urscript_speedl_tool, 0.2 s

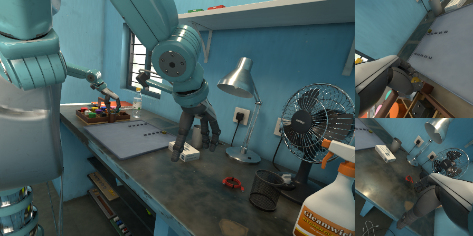R 61 171 381, 0 100 0, 71 0 71, 96, tips 15 -12 123, 21 106 124, 4 106 125. L -366 292 1088, 0 100 0, -92 0 -38, 15, tips 20 -34 124, 22 -64 125, 4 -65 125. Base. Camera 376, 3 25 97, 99 -13 0

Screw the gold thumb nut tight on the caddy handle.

speedl(in_tool([0.000, 0.000, 0.000, 0.00, 0.00, 0.00]), a=5) # right
rq_move(0) # right
set_thumb([0.000, 0.000, 0.000]) # right
set_index([0.000, 0.000, 0.000]) # right
set_middle([0.000, 0.000, 0.000]) # right
speedl(in_tool([0.000, 0.000, 0.000, -0.01, -0.01, 0.65]), a=5) # left
rq_move(253) # left
set_thumb([0.000, 0.000, 0.000]) # left
set_index([0.000, 0.000, 0.000]) # left
set_middle([0.001, 0.005, -0.001]) # left
set_base([0.000, 0.000, 0.00])
